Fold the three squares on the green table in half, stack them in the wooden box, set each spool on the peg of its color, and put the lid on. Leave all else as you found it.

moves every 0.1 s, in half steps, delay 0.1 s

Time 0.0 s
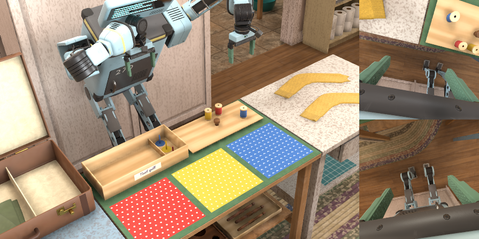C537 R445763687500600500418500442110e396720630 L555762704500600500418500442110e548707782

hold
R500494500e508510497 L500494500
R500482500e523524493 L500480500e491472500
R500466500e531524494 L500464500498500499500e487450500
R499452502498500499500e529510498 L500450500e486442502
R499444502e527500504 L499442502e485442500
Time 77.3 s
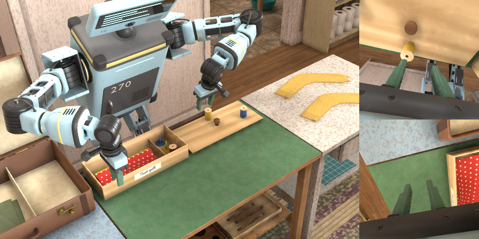C537 R433776530500600500443500582030e360719552 L512793660484596521418499443049e565722706

L515502520
hold
hold
hold
hold
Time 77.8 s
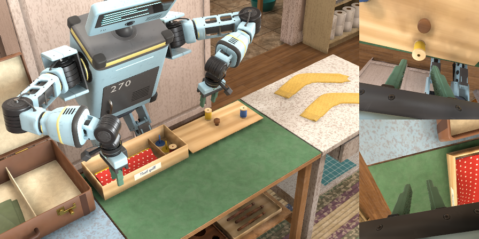C537 R433776530500600500443500582030e360718552 L515793664484596522418500443049e565723715

hold
L501514503
L500528504
L502538505
L500542504500500500497
L501540503
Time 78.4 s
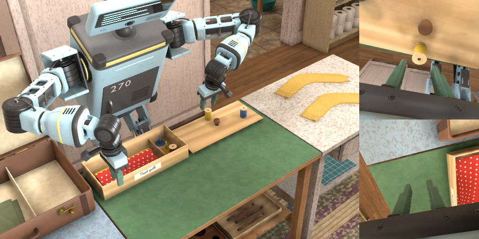C537 R433775530500600500443500582030e360718553 L515797665484596522418500443049e565725715

L500532500
L500516500
L500504500
hold
L500500500500500500460
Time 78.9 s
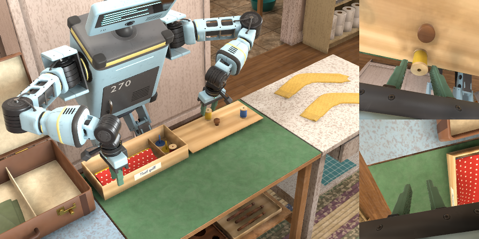C537 R433775530500600500443500582030e360718553 L515805665484596522418500443046e565728714

L500500500500500500460
L500500500500500500464
hold
hold
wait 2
L498476499
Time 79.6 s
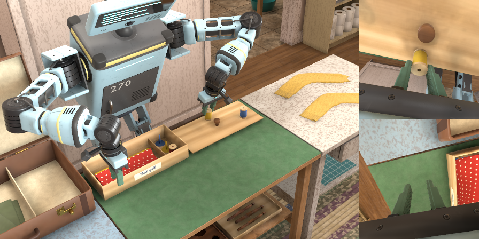C537 R433775530500600500443500582030e360718553 L515805665484596522418500443030e565728714

L495450496e499472502
L490424489
L482414476
L464436455
L445470433
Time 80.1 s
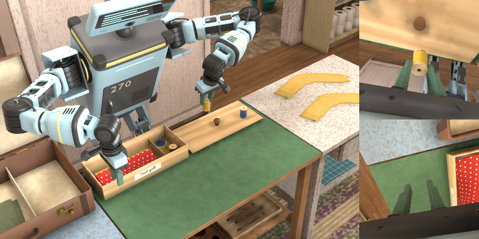C537 R433775530500600500443500582030e360719552 L512789662484596522418500443030e565721712

L434492419
L430500417500500500500e475480367
L432504418e468484378
L432506418e461494388
L432506418e453500392
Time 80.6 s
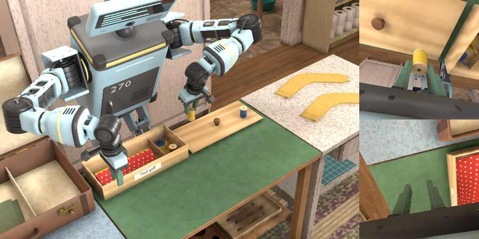C537 R433776530500600500443500582030e360719552 L494787640484596523418500443030e560715679

L436504420498500499500
L447506434
L461502451
L479502475
hold
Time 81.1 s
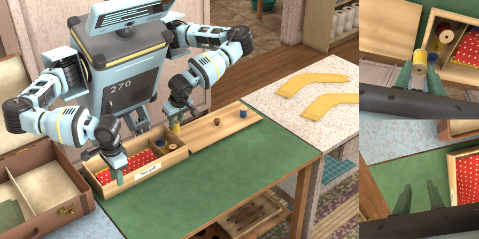C537 R433775530500600500443500582030e360718552 L480788623485596523418501443030e548716656

hold
hold
hold
L479500488
L457502478
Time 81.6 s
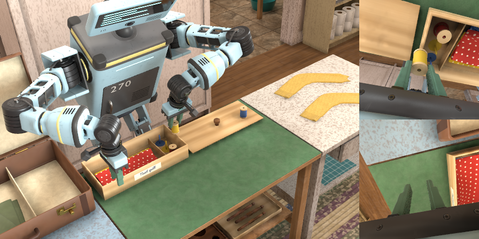C537 R433775530500600500443500582030e360718552 L479788623484596523418500443030e548716655

L449512477
L458526481e468510463
L478538490
L495546497
L500550500
